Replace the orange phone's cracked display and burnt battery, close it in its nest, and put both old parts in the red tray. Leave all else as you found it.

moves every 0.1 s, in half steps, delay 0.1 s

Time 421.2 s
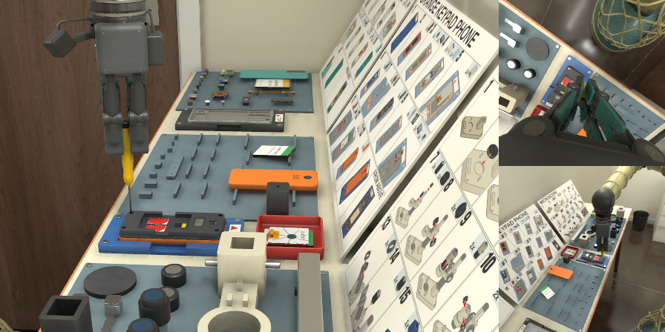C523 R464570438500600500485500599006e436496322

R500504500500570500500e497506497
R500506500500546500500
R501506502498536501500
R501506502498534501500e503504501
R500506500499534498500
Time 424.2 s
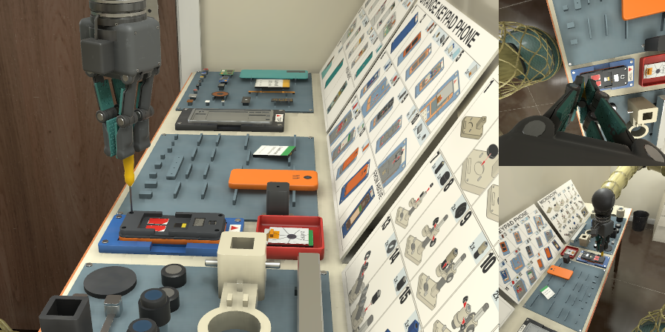C523 R464570438500600500580500441006e436496322

R500504500498582501500
R502506499500550500500
R498504501500518500500
hold
hold
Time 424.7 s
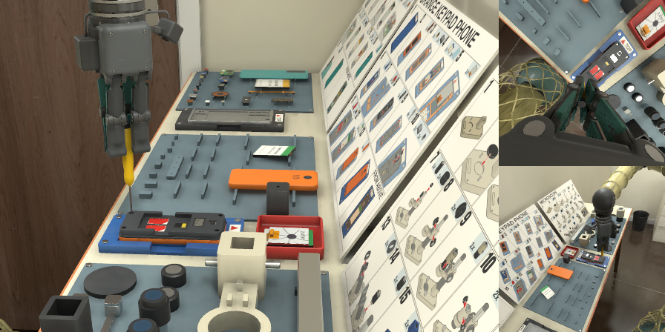C523 R464570438500600500543500410006e435496322

R500498500
R500490500
R501488502
R505490502500500500500
R514484502500508500500
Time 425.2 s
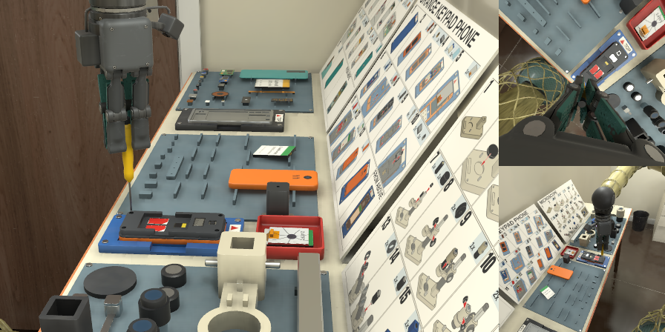C523 R464568438500600500543500410006e435495322

R524476504500516500500
R539474508500518500500
R555474510498518501500
R572476513497518499500e529486524
R582480515499518498500e531494530
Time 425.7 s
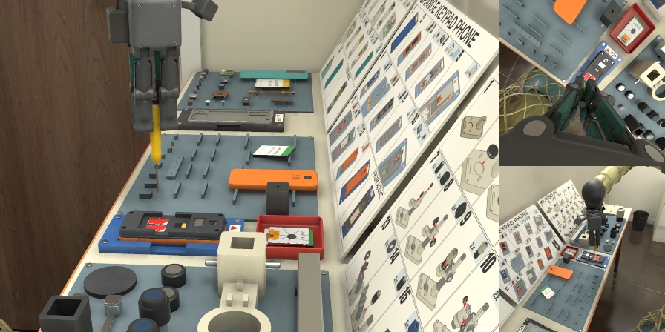C523 R475562440499600500530500404006e438491325

R589488516501520497500e531494534
R592496517499520498500e534502535
R591498515499518498500e536502540
R586504515499518498500e534502540
R575510514501520497500
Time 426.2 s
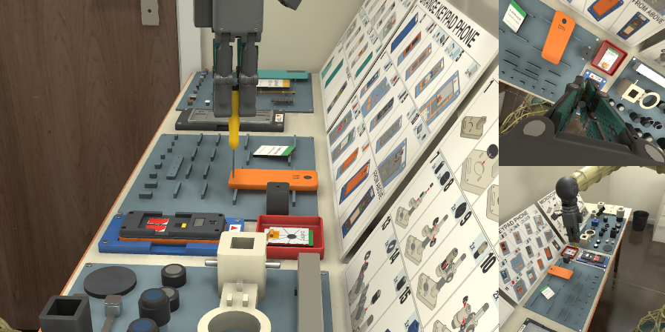C523 R499560444499600500512500401006e447490335

R563510513501520497500
R545510508499518498500
R528510507499516498500e510506513
R512506503499510498500e503510503
Re500504500
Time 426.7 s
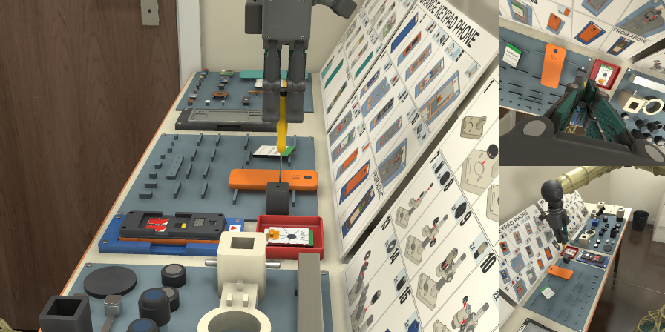C523 R513562446500600500495500400006e453491342

hold
R499500503
hold
hold
hold
hold
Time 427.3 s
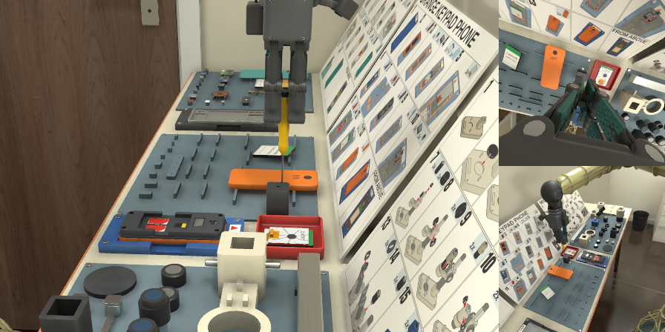C523 R513562446500600500494500400006e453491342

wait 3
R498500501
R495500503
R492502502
R494504501
R498508501
R501510502
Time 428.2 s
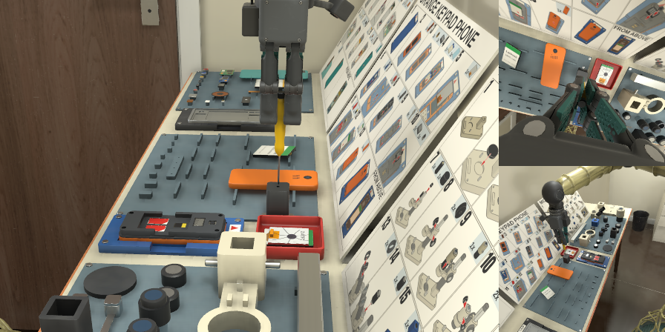C523 R511563446500600500494500400006e453491342

R500508500
R498508501
R498506501
hold
hold
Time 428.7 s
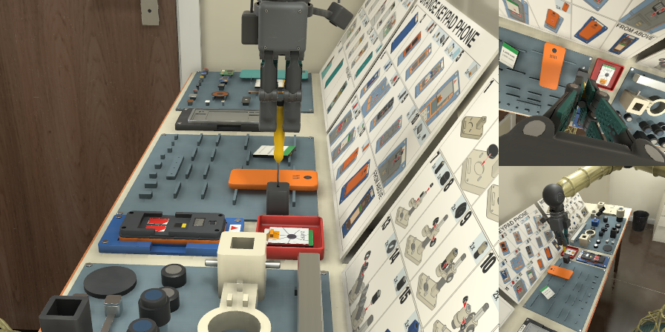C523 R511565447500600500494500400006e453492342

R500510500
R500522500
R500528500
R501526502
R499520503
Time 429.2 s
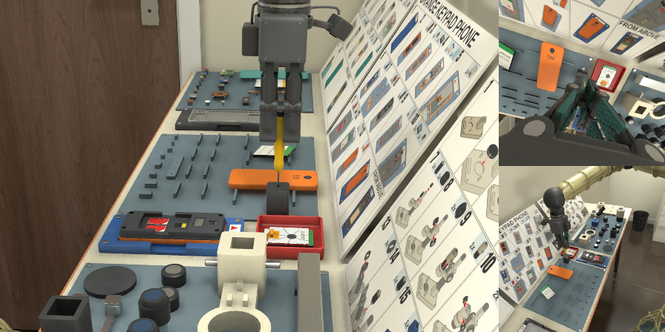C523 R512569446500600500494500400006e454494343

R498514501
R500508500
hold
hold
hold
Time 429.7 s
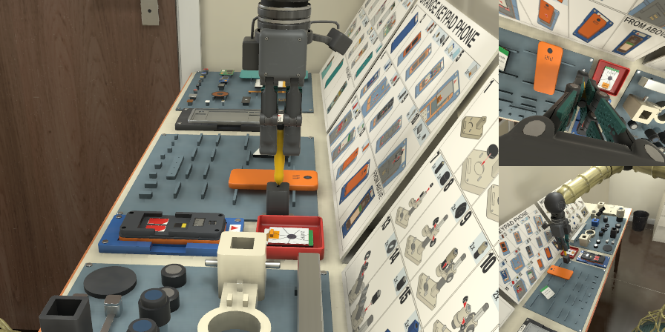C523 R512573447500600500494500400006e454495343

R498500501
R498504501
R500506500
R500506500
R500506500
R500500500
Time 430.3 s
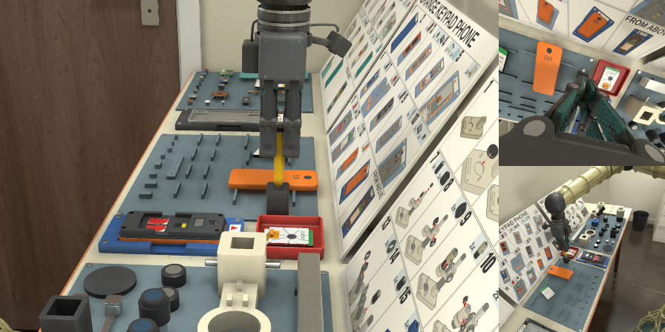C523 R512574447500600500494500400006e454495343

hold
hold
hold
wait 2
R499500503500500500518
hold
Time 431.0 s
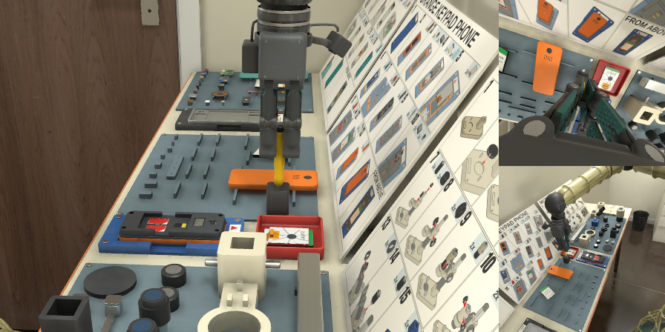C523 R512574446500600500494500400006e454495343

hold
hold
hold
hold
R500476500
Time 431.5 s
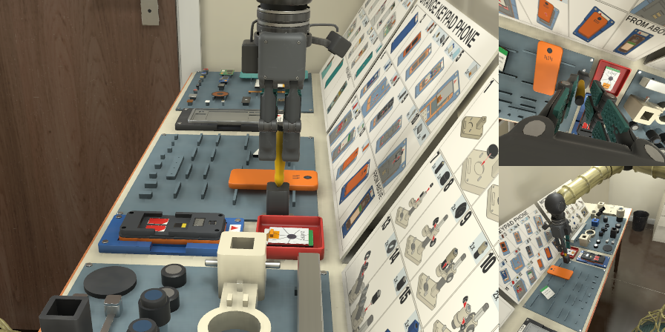C523 R511574447500600500494500400024e454495343

R501452502
R499436512
R497438528501502502500
R498466563e527484538
R496502592502504504506e545508565
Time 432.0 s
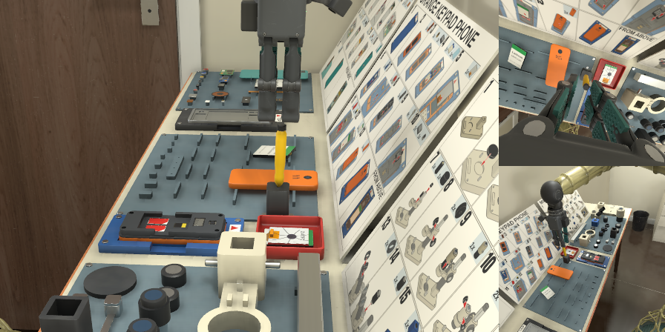C523 R511561451500600500493500400024e454487344

R496530605502512510500e552524579
R494540602505518515513e547536578
R492544598508520518500e540542572
R492548596511524519506e535544572
R492550596511524519500
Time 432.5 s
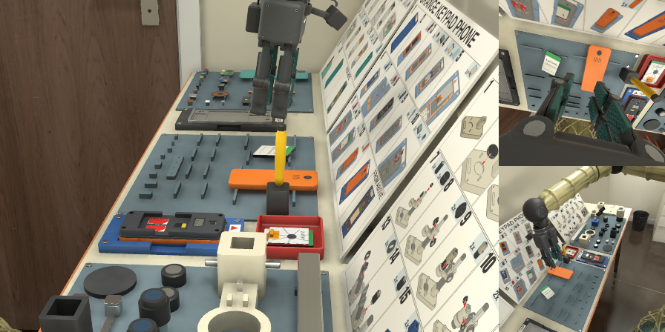C523 R510570478487599506479503402041e467494364

R493550594508524518503e528554566
R496550581508520516500e521556559
R495554562508516512500e513550542
R498546534505510506500e506536522
R498534510e500524504
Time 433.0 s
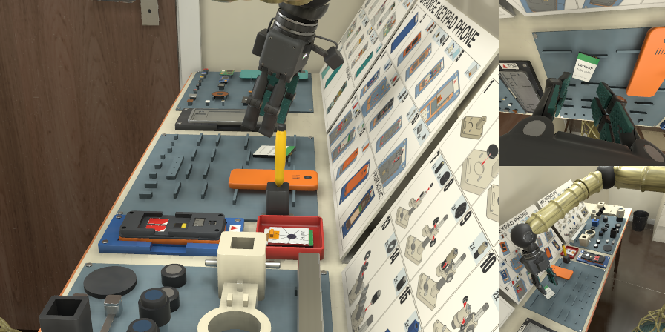C523 R508584500474595516461505408047e473507382

R500516500e499514498
Re498502496
hold
hold
R498502501
